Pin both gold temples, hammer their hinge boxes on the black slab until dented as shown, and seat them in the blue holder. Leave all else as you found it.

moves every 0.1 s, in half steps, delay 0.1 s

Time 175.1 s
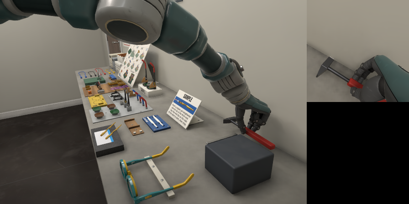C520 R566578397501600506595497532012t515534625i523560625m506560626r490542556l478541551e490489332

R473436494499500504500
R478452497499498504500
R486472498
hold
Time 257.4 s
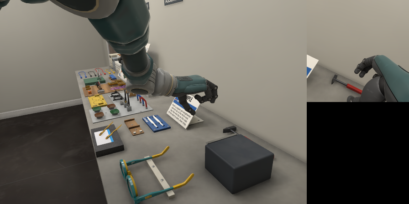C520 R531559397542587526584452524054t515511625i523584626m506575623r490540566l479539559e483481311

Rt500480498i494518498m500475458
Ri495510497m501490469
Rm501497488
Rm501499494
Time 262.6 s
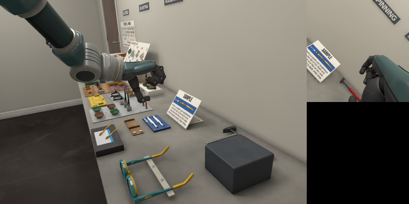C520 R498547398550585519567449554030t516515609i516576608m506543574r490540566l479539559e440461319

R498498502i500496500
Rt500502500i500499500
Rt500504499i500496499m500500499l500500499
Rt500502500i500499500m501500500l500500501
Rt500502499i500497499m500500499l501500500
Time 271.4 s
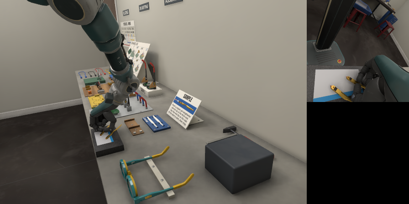C520 R448591422500600500403500524000t518536606i519555607m506543573r490540564l479539558e462482368

Ri500497499m500500497r500500497l501501497
Rm500500497r500500497
Rm500500497r500500497l500500498
Rm500500497r500500497l500500498
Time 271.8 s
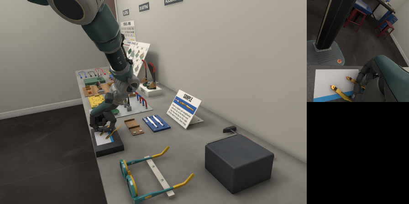C520 R448591422500600500403500524000t517536606i519555608m506543569r491540561l479540555e462482368

R496500501m500500497
Re494514489
Rm500501498r499501499l500501499e487528478
Re482536471
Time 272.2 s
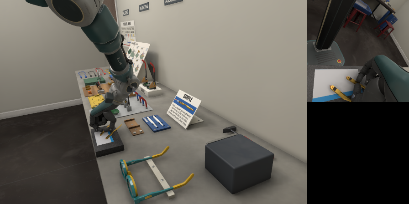C520 R448591422500600500403500524000t517536606i519555608m506544566r490540559l479540553e461484366

Re482536473
Rt501504498i501496498r500501499e481534477
Re479534477
Re477536478
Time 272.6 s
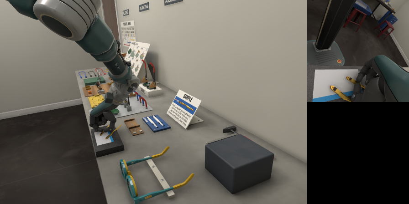C520 R448591422500600500403500524000t518536606i519555608m506544565r490541558l478541553e457491360

R498500500e477536480
Re476536484
Re476536484
R498500502e474536486
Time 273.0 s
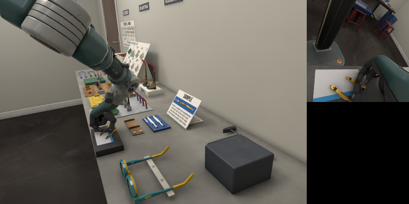C520 R448591422500600500403500524000t518536606i519555608m506544565r490541558l479541553e452498356

Re472538487
Re471538489
Re469538491
R498500502e468540495
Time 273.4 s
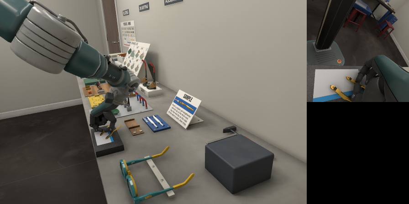C520 R448591422500600500403500524000t518536606i519555608m506544565r490541558l479541553e446506354

Re466540497
Re466538499
R498496500
R498492500
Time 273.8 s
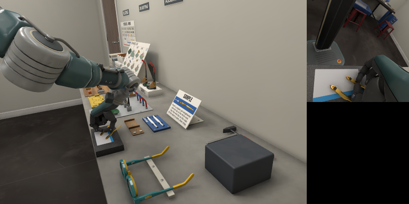C520 R447591422500600500403500524000t518536606i519555608m506544565r490541558l479541553e440513353

R500486500
R500480502500504498500
R510478504500518498500
R517478505500536500500
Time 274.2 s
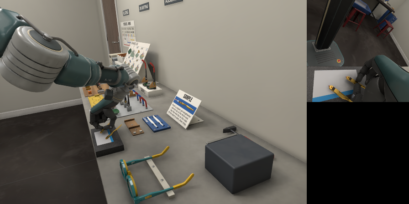C520 R449588423501600500404501529000t518536606i519555608m506544565r490541558l479541553e440511351

R527478506500550500500
R531478507500558500500
R533480507500560500500
R531482507500562500500
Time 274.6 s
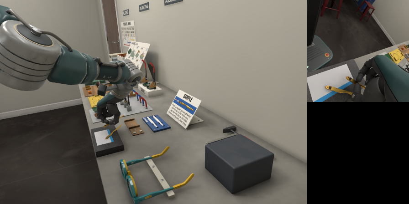C520 R456583424500600500423500564000t518536606i519555608m506544565r490541558l479541553e439508345

R531486507500562500500
R533490507500560498500
R533494507500560498500
R533494509500560500500
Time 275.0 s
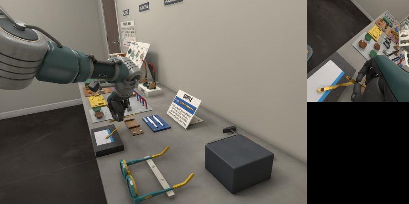C520 R463581425500600500458500591000t518536606i519555608m506544565r490542558l479541553e437506339

R531496507500562500500
R533496507500562498500
R533500507500562498500
R533500509500562500500
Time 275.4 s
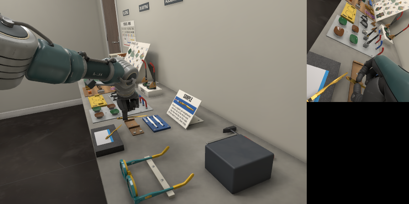C520 R471581427500600500502500600000t518536606i519555608m506544565r490542558l479541553e435505335

R533502509500562500500e482522501
R531502507498562500500e473534506
R531504507498562498500e466544513
R533504507500562498500e462552522
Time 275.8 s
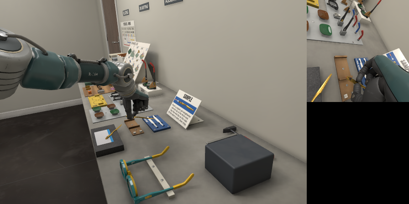C520 R478581428500600500544500590000t518536606i519555608m506544565r490542558l479541553e430511337

R533508507500562498500e458560534
R533512507498562500500e456562546
R535514508498562500500
R533512507498560500500
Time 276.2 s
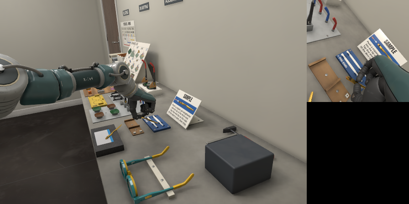C520 R486584430500600500579500562000t518536606i519555608m506544565r490542558l479541553e421524346

R527510506498552498500
R519508505498538498500
R508504501500522500500
R502500500500508500500
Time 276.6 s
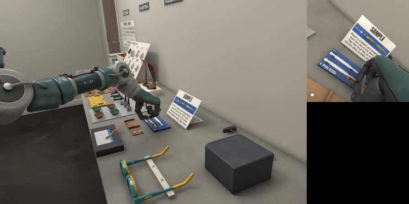C520 R490585431500600500593500537000t518536606i519555608m506544565r490542558l479541553e417530355

R498500500
hold
hold
hold
R501500520
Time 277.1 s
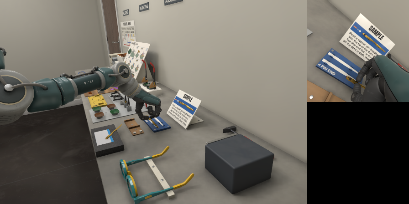C520 R490586431500600500593500537000t518536606i519555608m506544565r490542558l479541553e417531355

R506504541
R512506565500502500500
R516508575
R515512575500502500500
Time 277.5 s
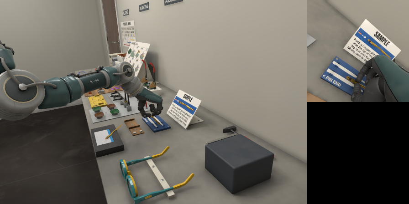C520 R493587443500600500593500536000t518536606i519555608m506544565r490542558l479541553e420533367

R510514562
R504514537
R500514514
hold
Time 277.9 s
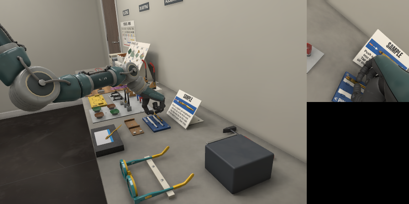C520 R495591451500600500593500536000t518536606i519555608m506544565r490542558l479541553e421533376

R498502500
hold
hold
R498500502498502500500
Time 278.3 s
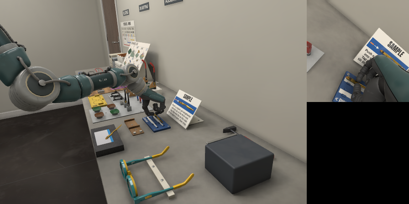C520 R495591451500600500593500536000t518536606i519555608m506544565r490542558l479541553e421533377

hold
R496504499
R496506499
R496506499
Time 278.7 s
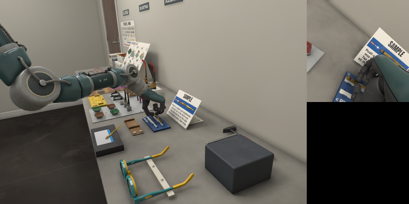C520 R495592451500600499594500535000t518536606i519555608m506544565r490542558l479541553e421533377

R498502500
R498502500
R498502500
hold
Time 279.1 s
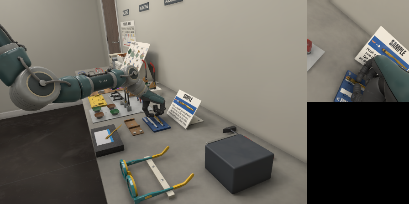C520 R495593451500600499594500535000t518536606i519555608m506544565r490542558l479541553e421533378

hold
hold
R496500499
R496502497
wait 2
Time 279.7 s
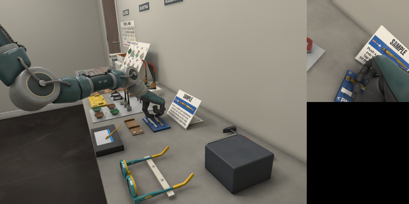C520 R495593451500600499594500535000t518536606i519555608m506544565r490542558l479541553e421533377

hold
Rt500502499i500498500
Rt500500501i500499500
Rt500499500i500501500
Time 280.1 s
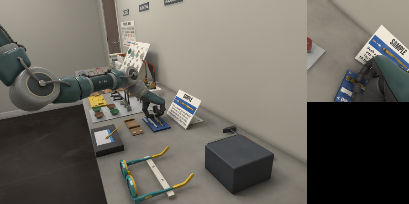C520 R495593451500600499594500535000t518536607i519555608m506544565r490542558l479541553e421533377

Rt500498500i500502500
Rt500497500i500503500
Rt500497500i499506500m500499504r500499502l500499502
Rm500500506r500498503l500499504
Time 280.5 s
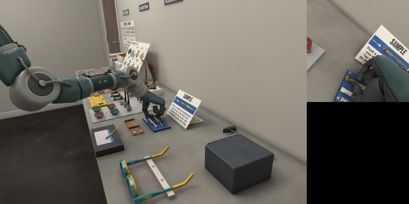C520 R495593451500600499594500535003t518533607i519558608m506544566r490541558l478541553e421533377

Rm500500506r500499506
Rm500500505l500500503
Rr500501503
Rr500500502l500500502
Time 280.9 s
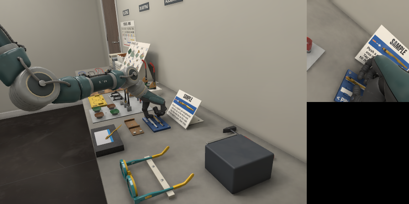C520 R495593451500600499594500535005t518532607i518562608m506544573r490540564l478540558e421533377

Rm500500501r500500502
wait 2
R498492502l501499501
R496486497t500499500i500501500
R494480487
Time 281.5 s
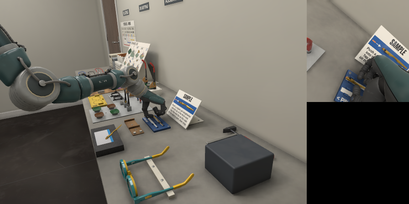C520 R495592451500600499594500535006t518532607i518562608m506544574r490540566l479539559e421533377

R489478470
R482476447
R475478427
R471478416
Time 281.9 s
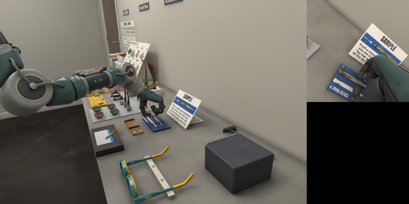C520 R492588441500600499594500535007t518532607i518563608m506544574r490540566l479539560e418533366

R472478419
R476482433e487482427
R481486451
R490492472
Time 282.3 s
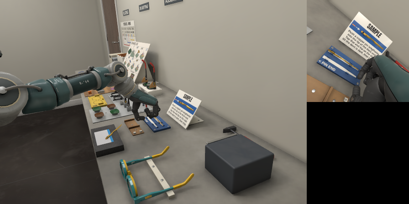C520 R487584426500600499594500535007t518531607i518563608m506544574r490540566l479539560e414530351

hold
hold
hold
R498504516
